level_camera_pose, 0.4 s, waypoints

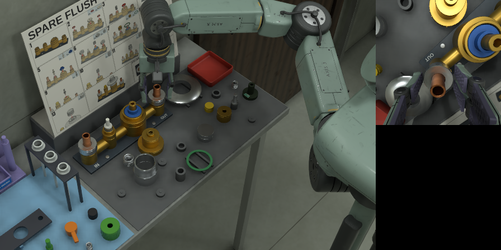R -37 1168 1102, 0 100 0, -100 0 -5, 50. Camera 1246, 3 76 65, 100 -4 0
R491792525500600500400500495050

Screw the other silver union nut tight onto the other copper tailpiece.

R491792525500600500443500418050
